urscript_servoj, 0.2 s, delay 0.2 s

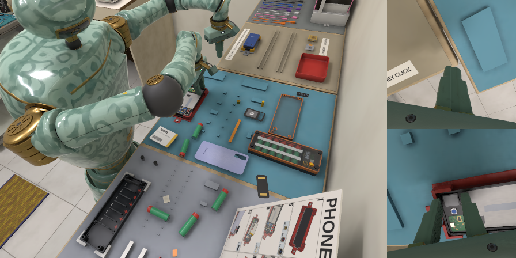R joints 117 -14 -98 83 122 -87 -41, 427 176 32, 10 14 -99, -28 -95 -16, 26. L joints 102 68 -76 110 137 -127 -150, 485 358 71, 0 1 -100, -83 -56 -1, 0. Torso joints 198. Base. Camera 560 -485 610, -17 61 -77, 98 16 -9
servoj([2.0390, -0.2437, -1.7166, 1.4497, 2.1268, -1.5205, -0.7198]) # right
rq_move(195) # right
servoj([1.7782, 1.1942, -1.3205, 1.9186, 2.3945, -2.2110, -2.6145]) # left
rq_move(255) # left
set_torso([0.198])
set_base([0.000, 0.000, 0.0000])

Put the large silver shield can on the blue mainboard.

servoj([2.1185, -0.1641, -1.6974, 1.5478, 2.2005, -1.5611, -0.6433]) # right
rq_move(202) # right
servoj([1.7787, 1.1936, -1.3208, 1.9190, 2.3949, -2.2115, -2.6132]) # left
set_base([0.000, 0.000, 0.0004])
